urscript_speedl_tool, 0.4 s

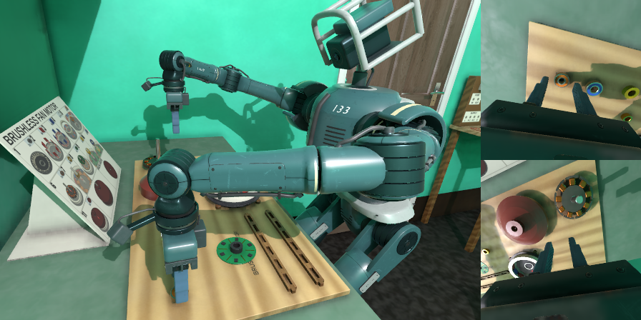R -200 258 888, 1 100 0, -22 1 98, 31. L -88 385 367, 0 100 -1, -31 1 95, 48. Base. Camera 431, 2 38 93, 100 -5 0

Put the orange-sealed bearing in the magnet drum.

speedl(in_tool([0.137, 0.108, 0.003, 0.01, 0.01, 0.09]), a=5) # right
rq_move(184) # right
speedl(in_tool([0.000, 0.000, 0.001, 0.00, 0.00, 0.00]), a=5) # left
rq_move(144) # left
set_base([0.000, 0.000, 0.000])
